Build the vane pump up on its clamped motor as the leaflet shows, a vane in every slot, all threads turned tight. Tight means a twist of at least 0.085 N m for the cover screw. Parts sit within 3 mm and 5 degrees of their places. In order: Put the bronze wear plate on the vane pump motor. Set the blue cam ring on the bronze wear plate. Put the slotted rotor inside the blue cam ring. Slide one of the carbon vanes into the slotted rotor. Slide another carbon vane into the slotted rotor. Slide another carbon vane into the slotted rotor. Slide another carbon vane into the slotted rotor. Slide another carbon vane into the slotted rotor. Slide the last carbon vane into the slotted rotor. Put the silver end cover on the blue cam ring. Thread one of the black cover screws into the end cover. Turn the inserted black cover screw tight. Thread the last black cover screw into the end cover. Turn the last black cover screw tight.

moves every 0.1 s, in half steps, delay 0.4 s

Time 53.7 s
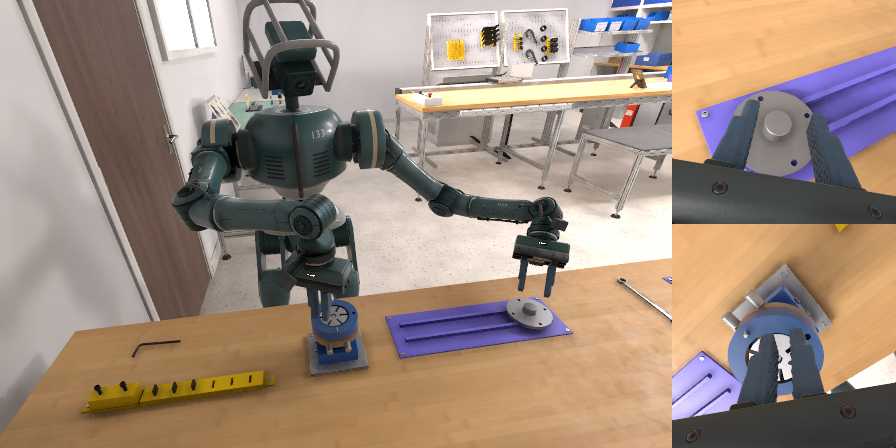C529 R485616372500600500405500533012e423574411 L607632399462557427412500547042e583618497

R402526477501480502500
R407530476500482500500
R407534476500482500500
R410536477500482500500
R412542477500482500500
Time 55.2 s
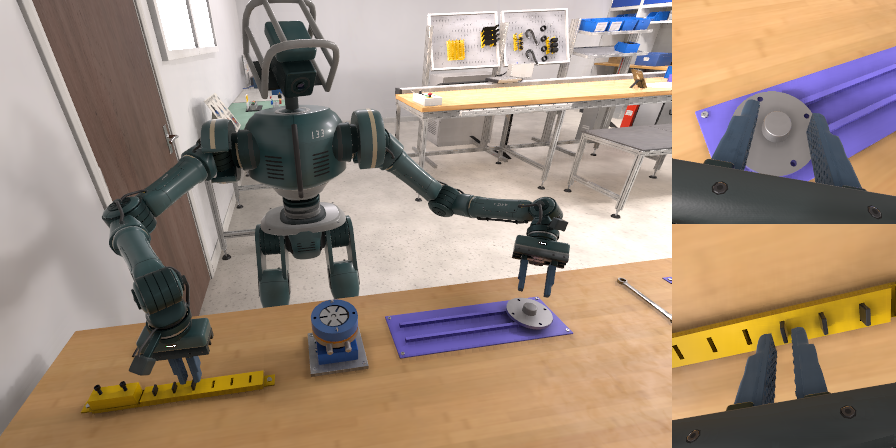C529 R424640356500600500401500487015e380583418 L607632399462557427412500547042e583618497

hold
hold
R500510500
R500518500
R501516502
R500508500
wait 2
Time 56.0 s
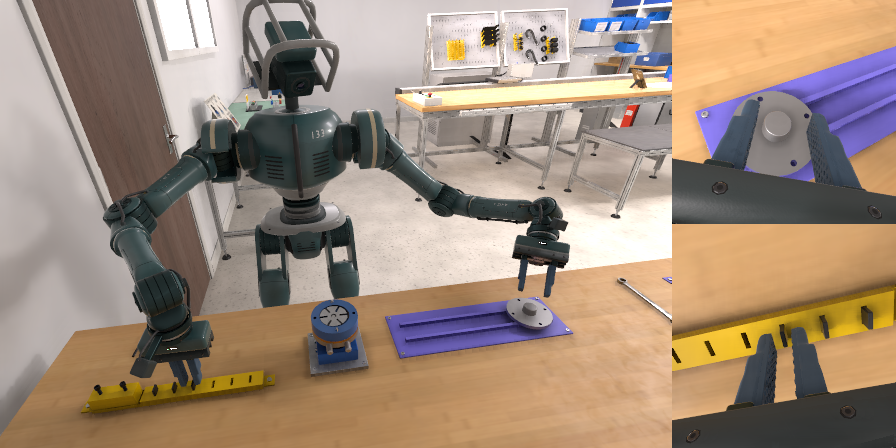C529 R424641356500600500401500487015e380584418 L607632399462557427412500547042e583618497

R501500502502500499485
hold
R500500500500500500500
hold
hold
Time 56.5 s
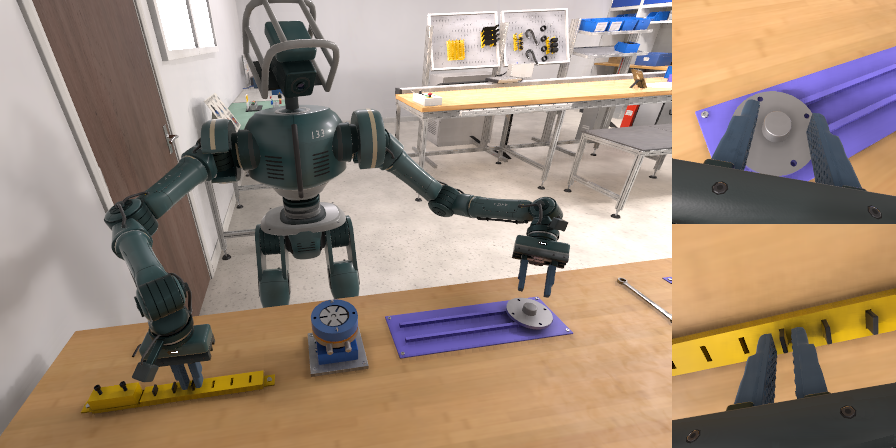C529 R424643356500600500401500487014e380585418 L607632399462557427412500547042e583618497

hold
R503480501500502500500
R508460502500506500500
R532440510500510500500
R556434521500514500500
R576436527500518500500
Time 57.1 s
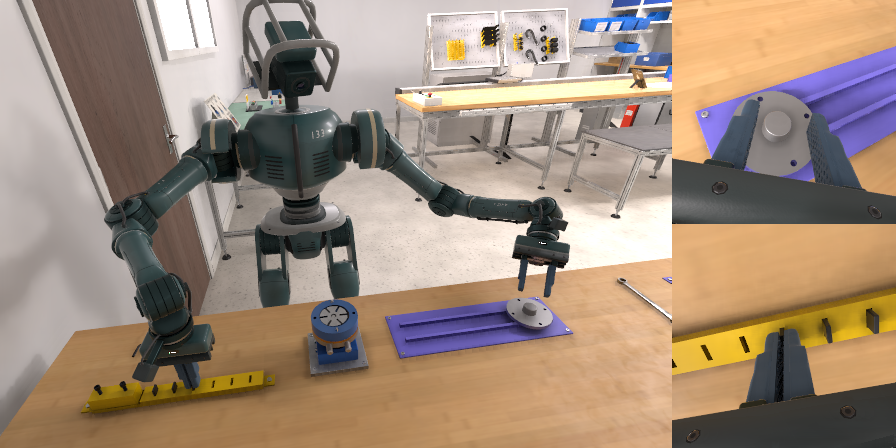C529 R424643356500600500401500487003e380585418 L607632399462557427412500547042e583618497

R584444532500518500500
R592452534502518499500
R593458536502518499500
R598462535500518500500e561496485
R599464537500518500500e567496486
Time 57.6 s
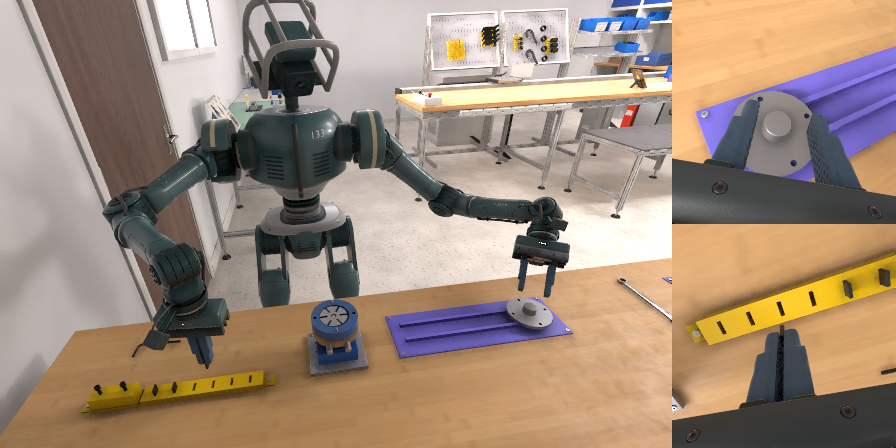C529 R435628360500600500400500498003e383579415 L607632399462557427412500547042e583618497

R599472537500520500500e571492488
R599474537500520500500e567474491
R601480536500518500500e574468493
R598486535502518499500e577480499
R596498536501518497500e578494503
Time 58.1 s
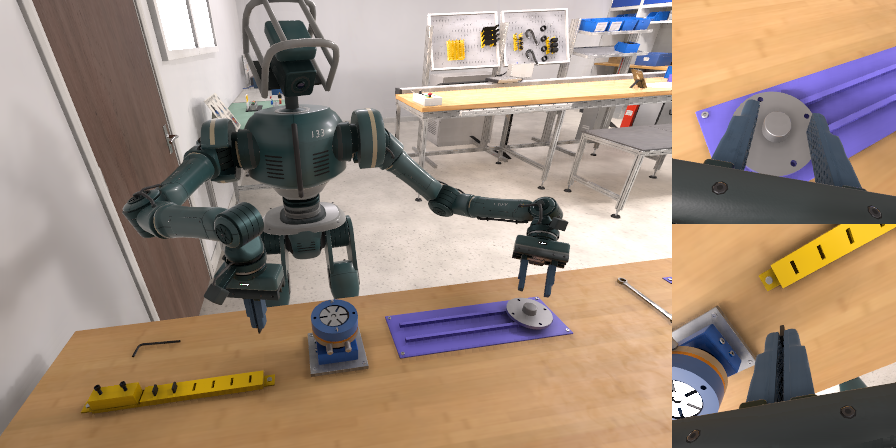C529 R460617370500600500401500514003e398577411 L607632399462557427412500547042e582618497

R587512533499516498500e571504507
R558520520499512498500e546504506
R528526511500508500500e522510505
R509518504
R504508502
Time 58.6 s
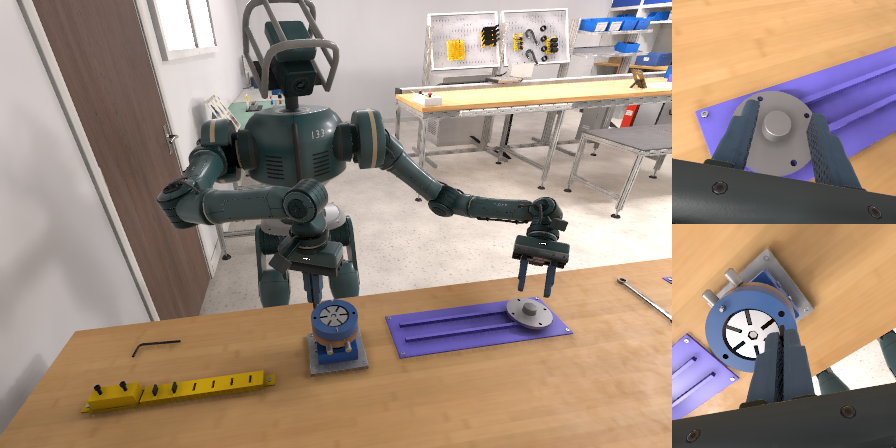C529 R487612380500600501405500532003e419572410 L607632399462557427412500547042e582618497

hold
hold
hold
R499504498
R499510498
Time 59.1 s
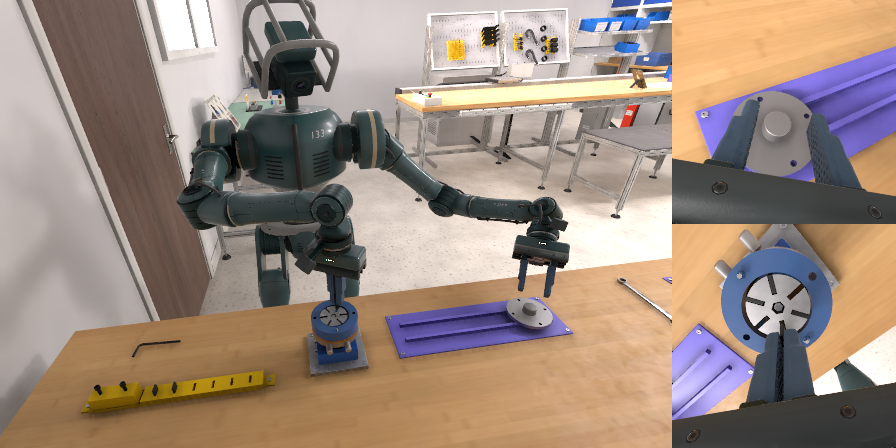C529 R495617383500600500408500538003e426573411 L607632399462557427412500547042e583618497

R499512498
R500508500
R500504500
hold
hold
hold
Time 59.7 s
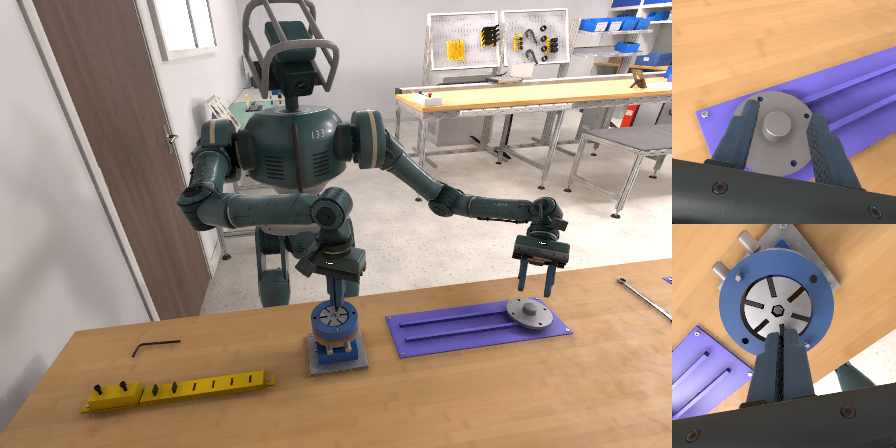C529 R495619383500600500407500538003e426574411 L607632399462557427412500547042e583618497

R500508500
R500516500
R500514500
R500508500500498500510
R501504502500498500509
hold
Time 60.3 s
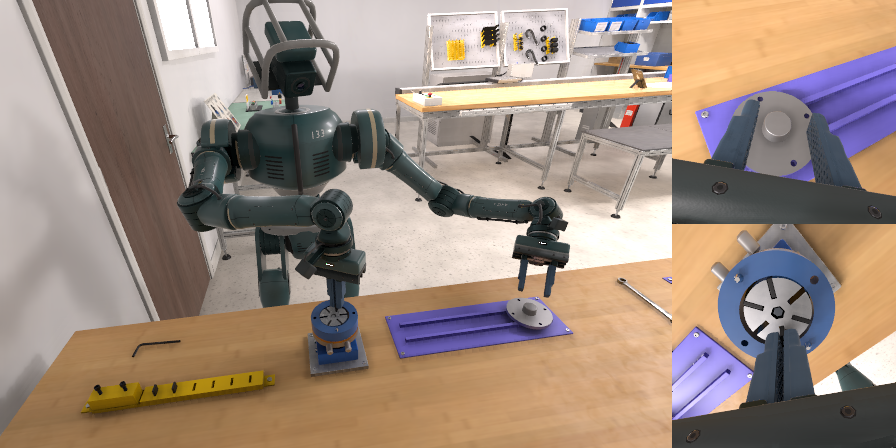C529 R495620383500600500407500538003e425575411 L607632399462557427412500547042e583618497

R500500500
hold
hold
R496482498
R488464496500496500500
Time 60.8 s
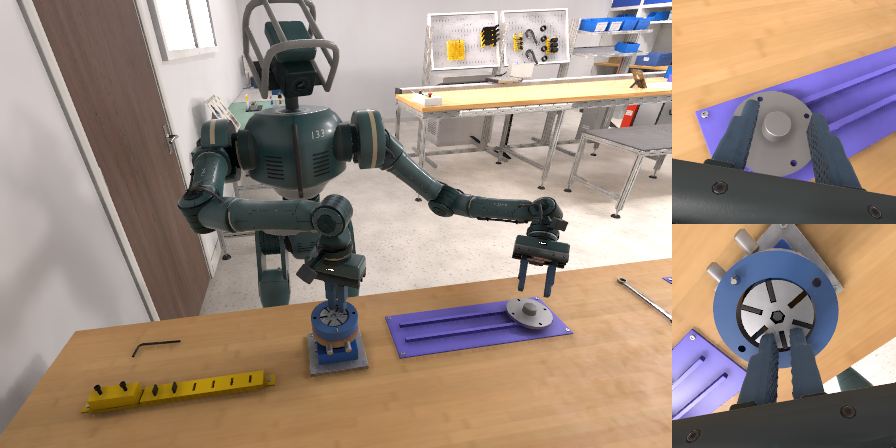C529 R495622383500600500407500537012e425576411 L607632399462557427412500547042e583618497

R461460487500490500500
R430468476500488500500
R409482468500486500500
R404498468500484500503
R401508468500484500500
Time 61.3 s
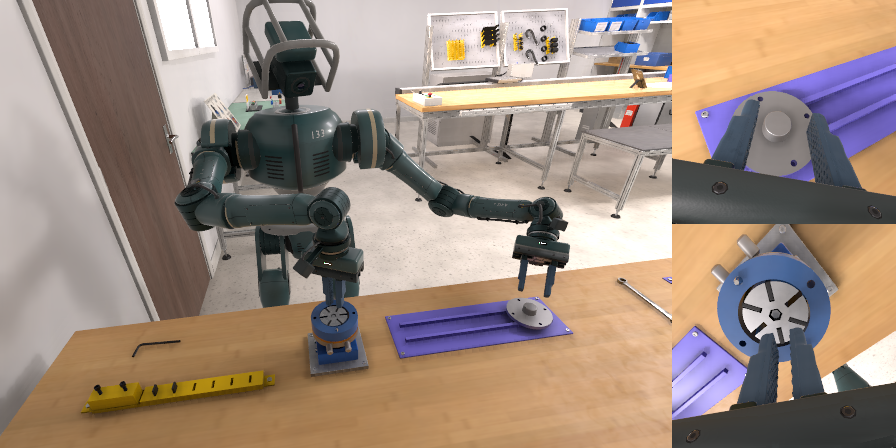C529 R493617383500600500406500535012e424574411 L607632399462557427412500547042e583618497

R400514466500484500500
R400518466500484500500
R403522467501484502500
R406526467501484502500
R406530467500484500500
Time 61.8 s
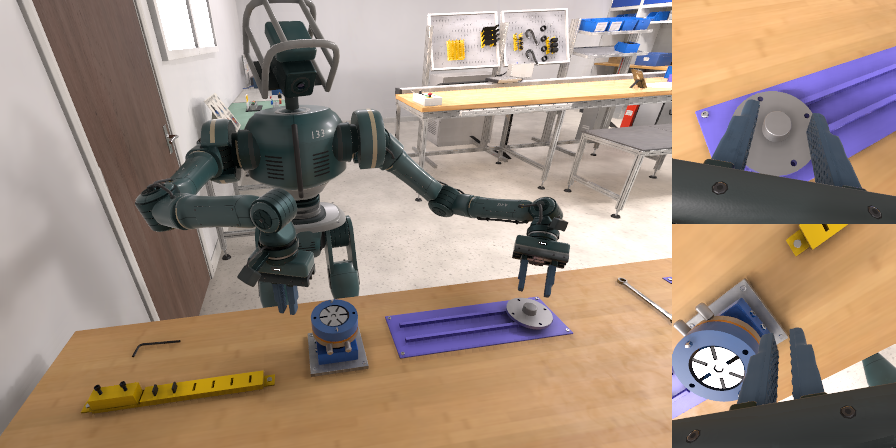C529 R468615374500600500402500522012e405573410 L607632399462557427412500547042e583618497

R404532468500484500500
R406536467498484501500
R410540470498484501500
R411546471501484502500
R419550473501484502500
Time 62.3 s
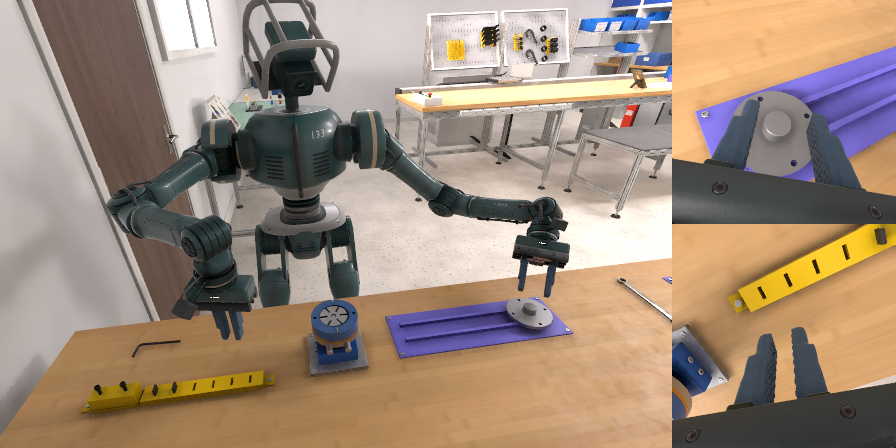C529 R442622365500600500400500506015e387575413 L607632399462557427412500547042e583618497

R434550478500486500500
R457544485498490501500
R479534492498494501500
R493520497500496500500
hold
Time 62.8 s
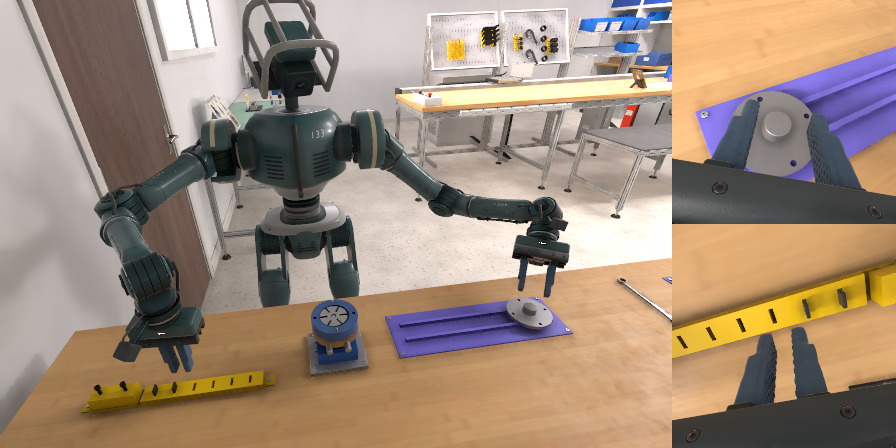C529 R420634357500600501400500491015e377579418 L607632399462557427412500547042e583618497

hold
hold
hold
R500510500
R500518500
R500516500
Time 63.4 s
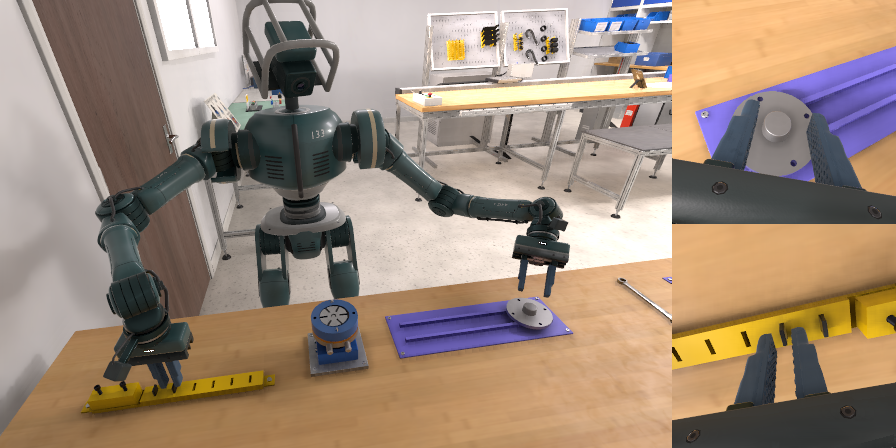C529 R415640355500600500401500487015e375582419 L607632399462557427412500547042e583618497

R500508500
hold
hold
R500500500500500500485
hold
hold
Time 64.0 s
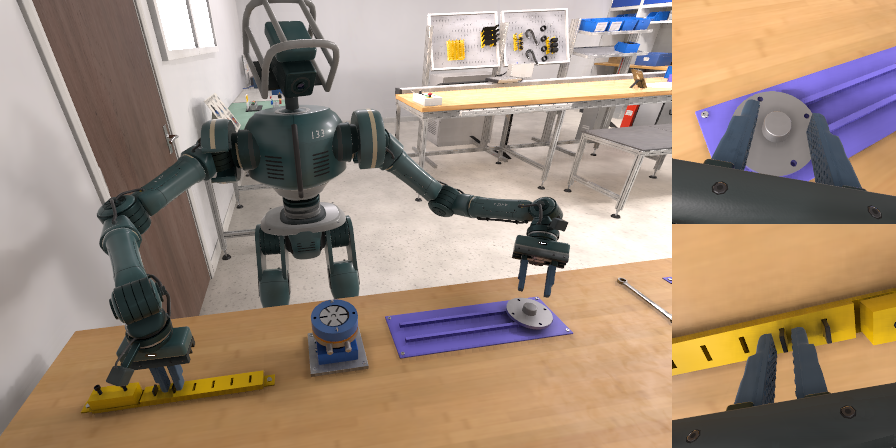C529 R415643355500600500401500487015e376583419 L607632399462557427412500547042e583618497

hold
hold
hold
R502484499500496500500
R506466501500492500500
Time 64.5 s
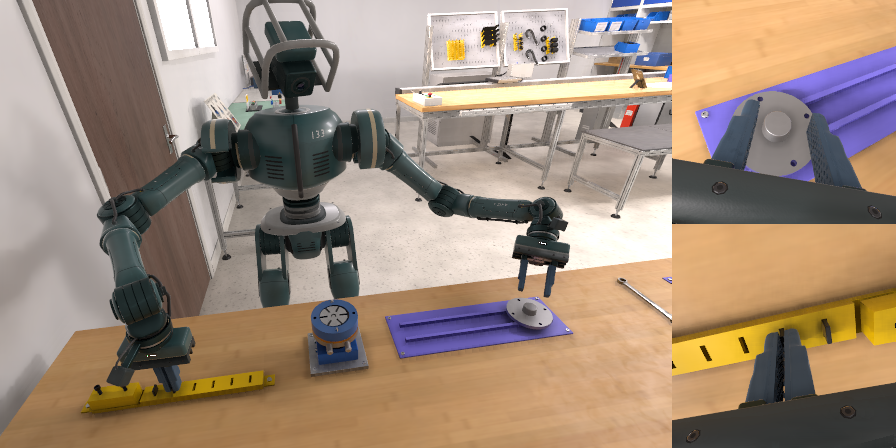C529 R415643355500600500401500487003e376583419 L607632399462557427412500547042e583618497

R518454505500482500500
R530452510500472500500
R544452513500466500500
R552458515500464500500
R557460516500462500500
R561464518500462500500
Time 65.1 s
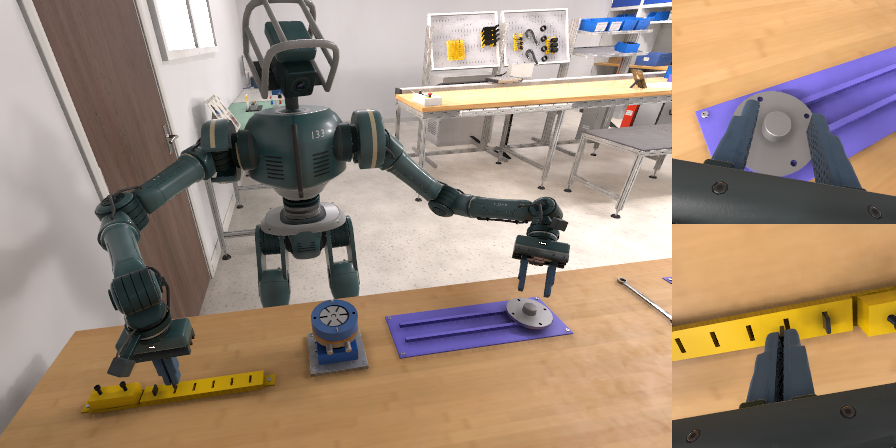C529 R417637356500600500402500480003e376580419 L607632399462557427412500547042e583618497

R561468518502464499500
R562472520502464499500
R562474520500464500500
R564476519500464500500
R566476518500464500500
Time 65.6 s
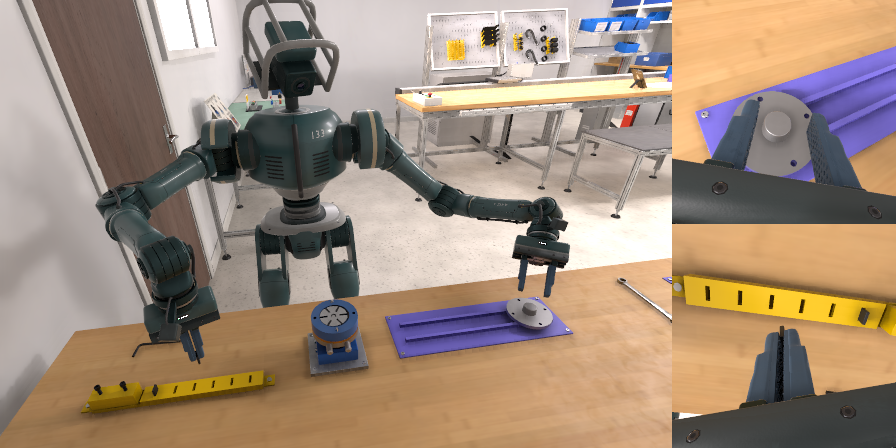C529 R430625360500600499414499448003e380576416 L607632399462557427412500547042e583618497

R566478518500464500500
R565480520502462499500
R565482520502462499500
R567484519500464500500
R567486519500464500500
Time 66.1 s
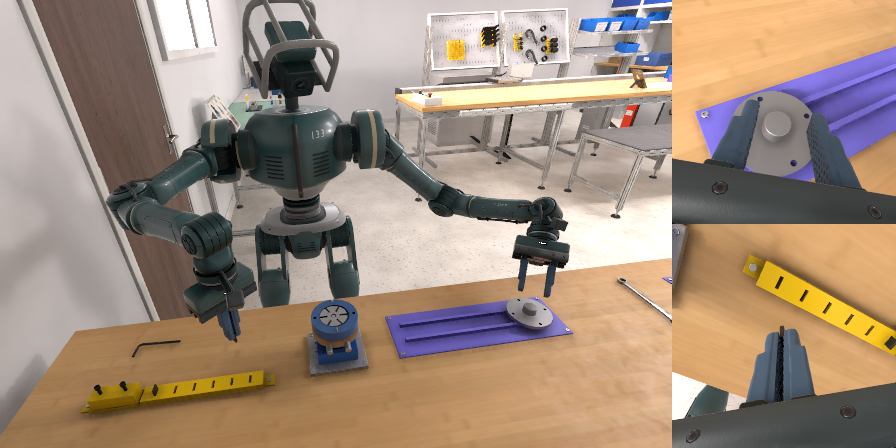C529 R447618365500600500436500423003e389573413 L607632399462557427412500547042e583618497

R568488521500464500500
R568490521499464498500
R569496520499464498500
R567500519500464500500
R561510518500464500500
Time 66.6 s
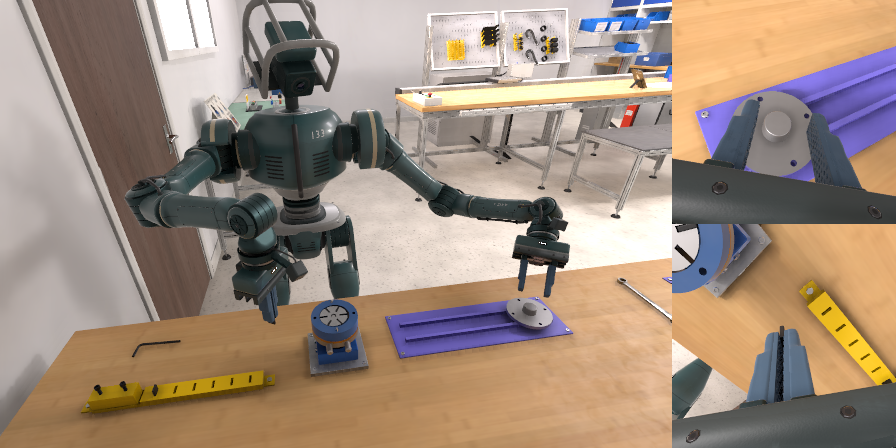C529 R465614371500600500467500406003e402570410 L607632399462557427412500547042e583618497

R553518516500468500500
R535522511500476500500
R517520504499484498500
R503514501
R500506500500498500500
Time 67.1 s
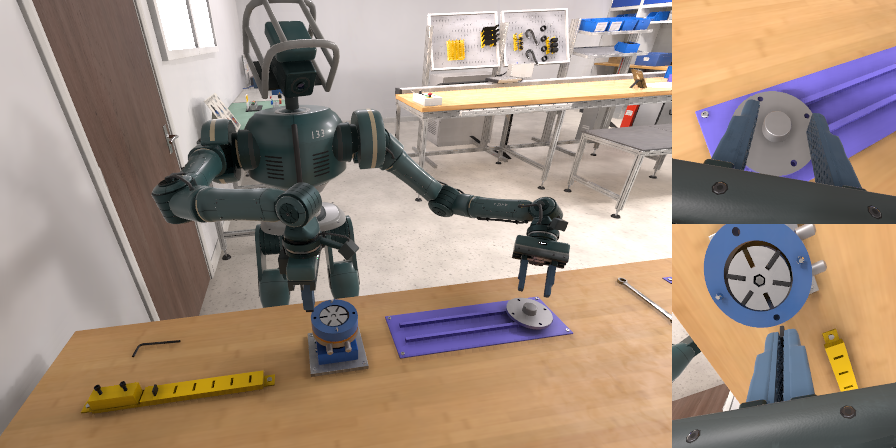C529 R483613376500600500500500400003e416569410 L607632399462557427412500547042e583618497

hold
hold
hold
R500504500
R500508500
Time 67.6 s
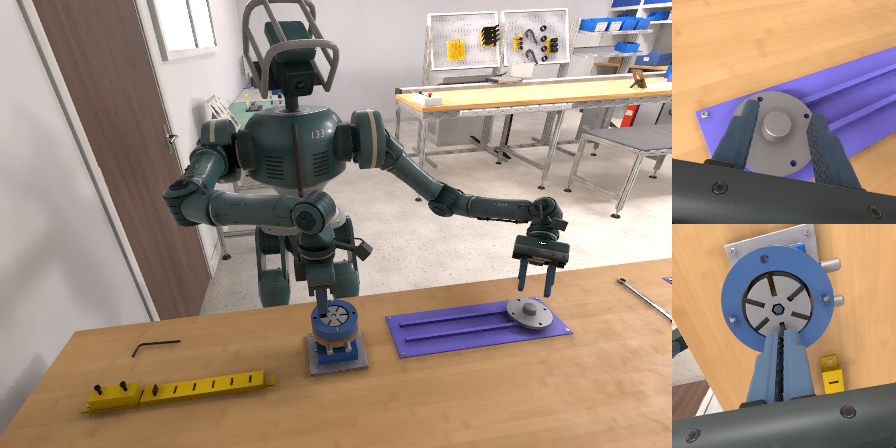C529 R488617378500600500513500401003e420571410 L607632399462557427412500547042e583618497

R500510500
R500510500
hold
hold
hold
hold
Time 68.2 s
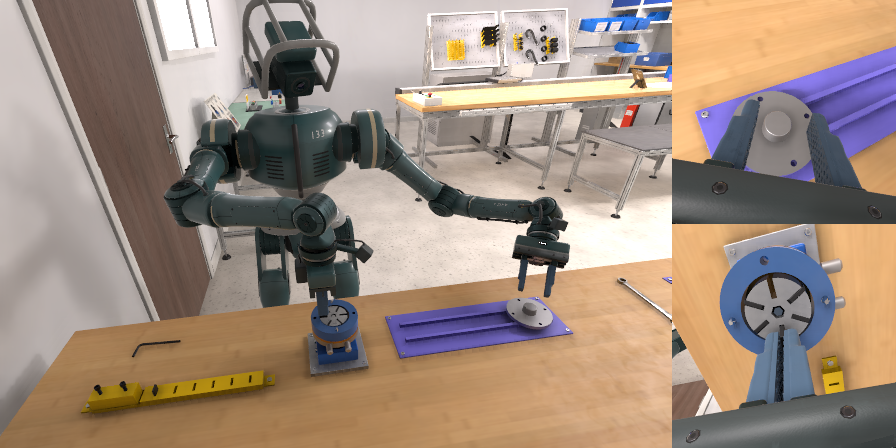C529 R488619378500600500513500401003e420571410 L607632399462557427412500547042e583618497

R500508500
R500514500
R500514500
R500506500500500500510
R500502500500500500509
hold
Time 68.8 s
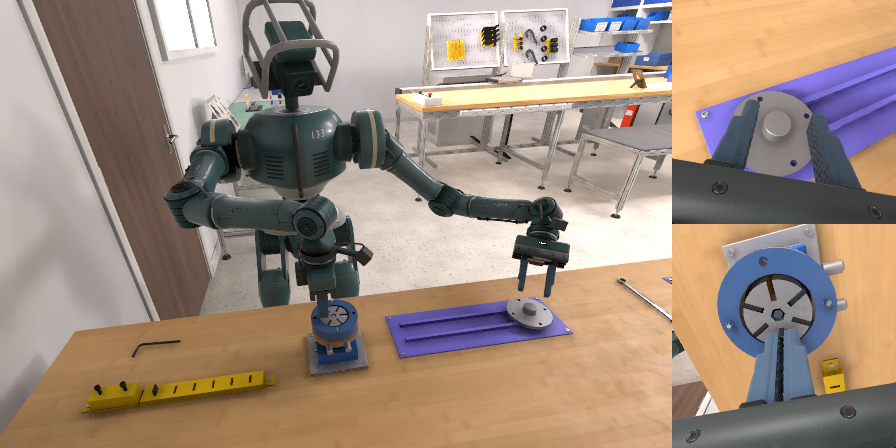C529 R488620378500600500513500401003e420572410 L607632399462557427412500547042e583618497

hold
hold
hold
R497484499500504500500
R492470498500510500500
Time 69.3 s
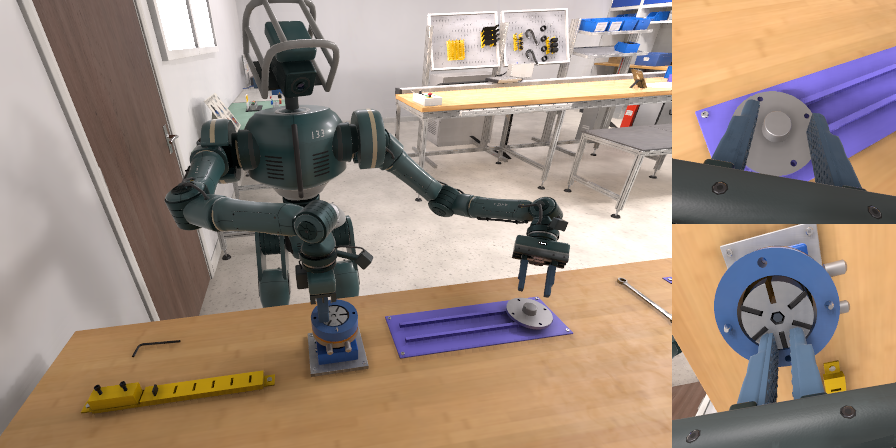C529 R488622378500600500513500401012e420573410 L607632399462557427412500547042e583618497

R474464493500520500500
R452468488500530500500
R434478482500534500500
R428490479500536500503
R425498479500538500500
R425504479500538500500
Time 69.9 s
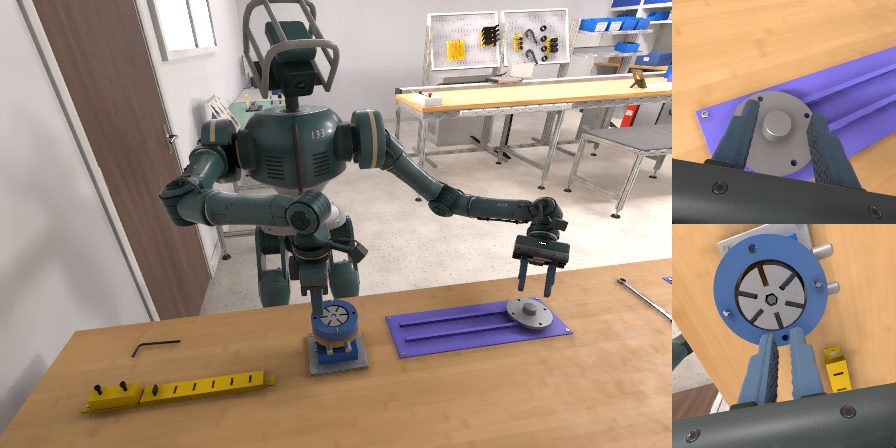C529 R485617377500600500506500400012e418570410 L607632399462557427412500547042e583618497

R425508479500536500500
R426512480501536502500
R428514479501536502500
R428516479500536500500
R428518479500536500500
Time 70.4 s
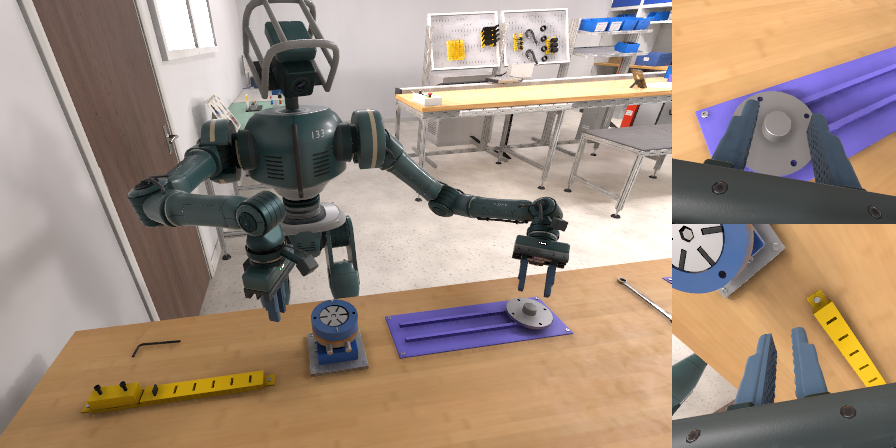C529 R465614371500600499469500405015e402570410 L607632399462557427412500547042e583618497

R428518479500536500500
R428520479500538500500
R428524479500536500500
R429526481500536500500
R429526481500536500500
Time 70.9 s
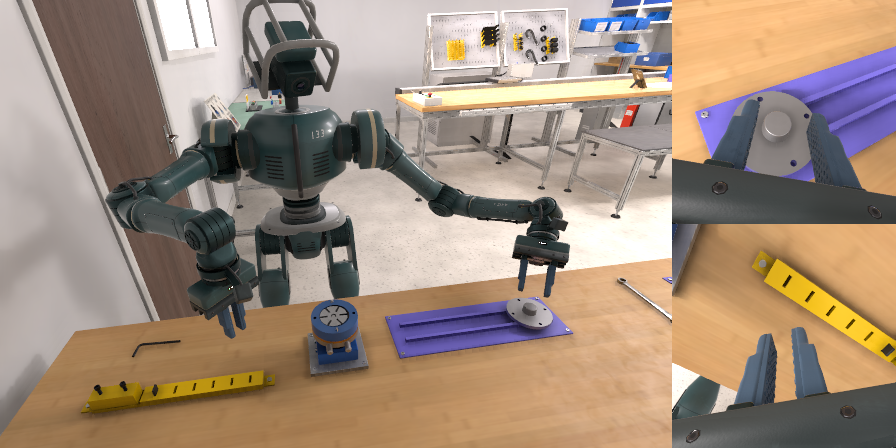C529 R445618365500600500439500421015e388572413 L607632399462557427412500547042e583618497

R431528480500536500500
R431530480500538500500
R432534482499538503500
R437536483499536503500
R445540485500534500500
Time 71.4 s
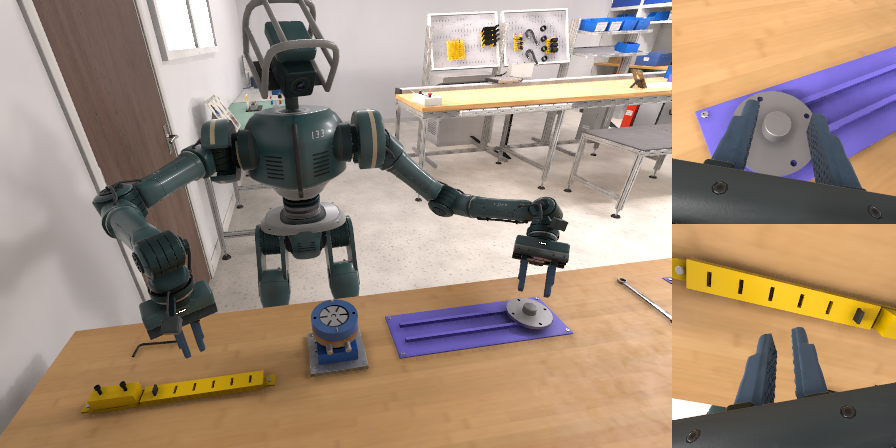C529 R426625360500600500416500446015e378575417 L607632399462557427412500547042e583618497

R454542487500530500500
R469536491500522500500
R483526496498514501500
R494516499498508501500
hold
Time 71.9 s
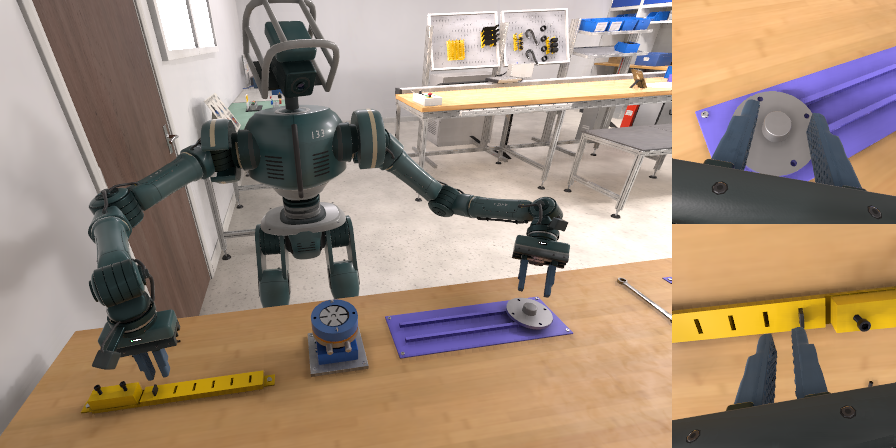C529 R409635355500600500403500478015e372578420 L607632399462557427412500547042e583618497

hold
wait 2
R502510499
R502518499
R501516502
R500508500
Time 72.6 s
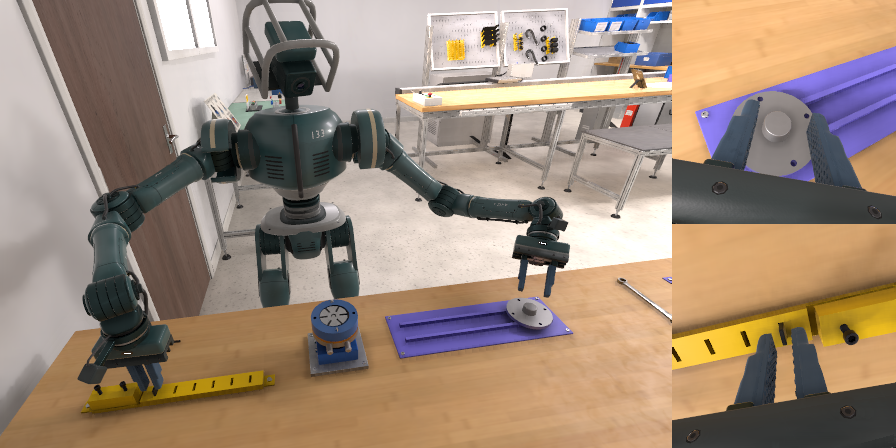C529 R406640354500600500401500487015e372581421 L607632399462557427412500547042e583618497

R500502500
hold
R500500500500500500485
hold
hold
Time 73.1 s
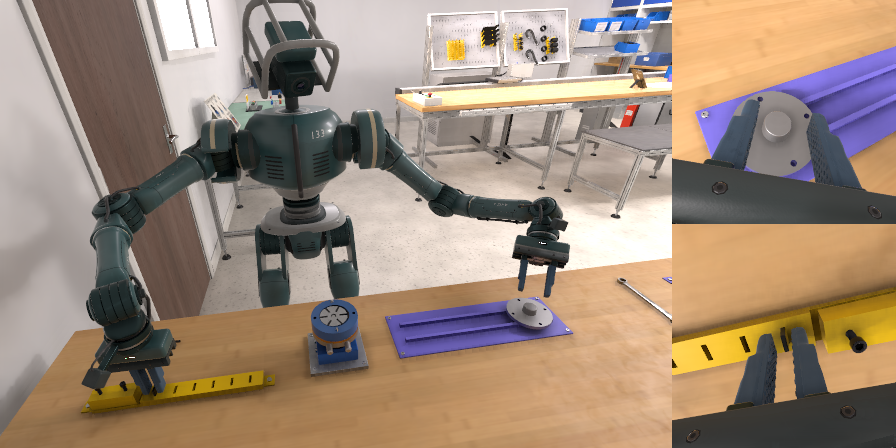C529 R406643354500600500401500487015e372582421 L607632399462557427412500547042e583618497

hold
hold
hold
R501482502500496500500
R507464503500492500500
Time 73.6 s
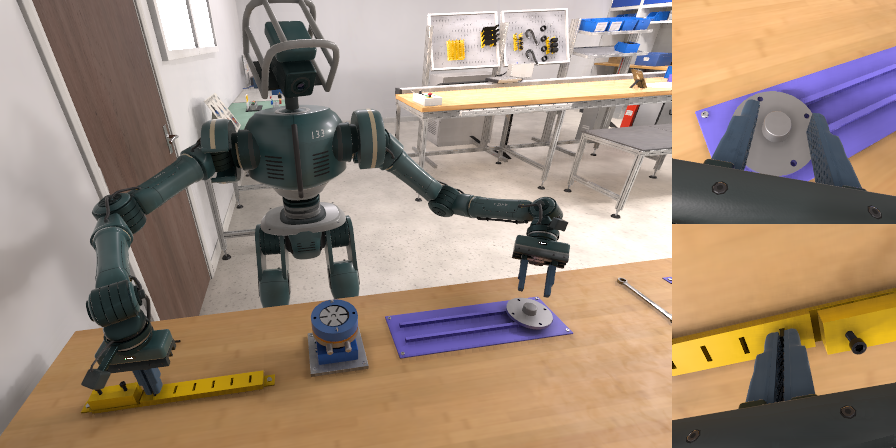C529 R406643354500600500401500487003e372582421 L607632399462557427412500547042e583618497

R525450506499482498500
R545448512502470499500
R561450514502464499500
R568456518500464500500
R575460521500464500500
